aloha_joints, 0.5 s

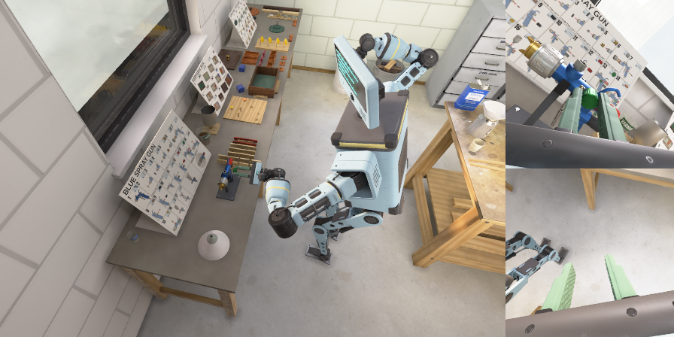R joints 78 125 -30 131 131 -80 158, 268 -416 1163, 26 21 -94, 65 -76 1, 40. L joints 82 56 -93 121 -32 -85 134, 563 307 971, 96 28 1, 24 -84 49, 21. Torso joints 439. Base. Camera 120 1017 2079, 27 -54 -79, -89 -45 1
[1.435, 0.984, -1.629, 2.103, -0.555, -1.486, 2.347, 0.19, 1.363, 2.188, -0.526, 2.288, 2.289, -1.393, 2.761, 0.37, 0.439, 0.000, 0.000, 0.000]

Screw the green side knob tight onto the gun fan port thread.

[1.428, 0.959, -1.626, 2.072, -0.559, -1.477, 2.352, 0.12, 1.363, 2.188, -0.526, 2.288, 2.289, -1.393, 2.761, 0.37, 0.439, 0.000, 0.000, 0.000]
